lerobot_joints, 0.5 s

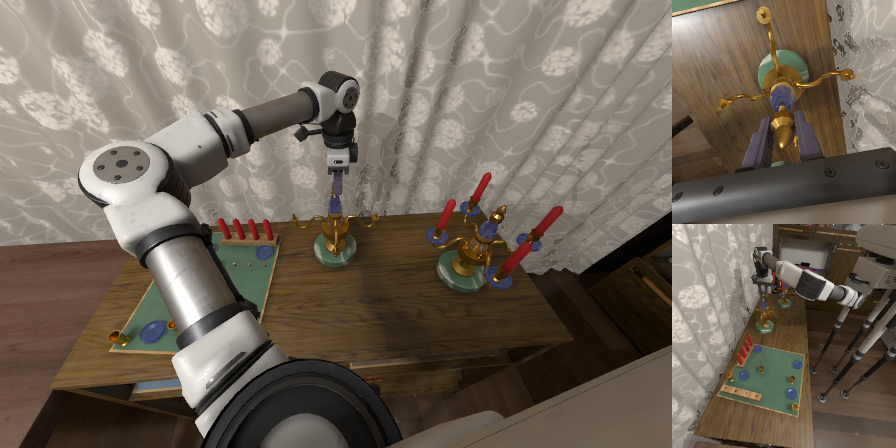R joints -30 109 86 95 71 92 -140, 729 -176 1051, 0 0 -100, 96 -28 0, 25. Torso joints 653. Base. Camera 246 -23 1444, 66 -20 -73, -29 -96 0
{"j1.pos": -29.9, "j2.pos": 108.8, "j3.pos": 86.4, "j4.pos": 94.9, "j5.pos": 70.8, "j6.pos": 91.8, "j7.pos": -139.7, "grip.pos": 23, "t1.pos": 652.9, "forward.pos": 0.0, "left.pos": 0.0, "turn_left.pos": 0.0}

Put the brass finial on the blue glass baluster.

{"j1.pos": -30.7, "j2.pos": 108.4, "j3.pos": 86.8, "j4.pos": 95.5, "j5.pos": 71.3, "j6.pos": 91.3, "j7.pos": -139.3, "grip.pos": 0, "t1.pos": 652.9, "forward.pos": 0.1, "left.pos": 0.0, "turn_left.pos": 0.0}
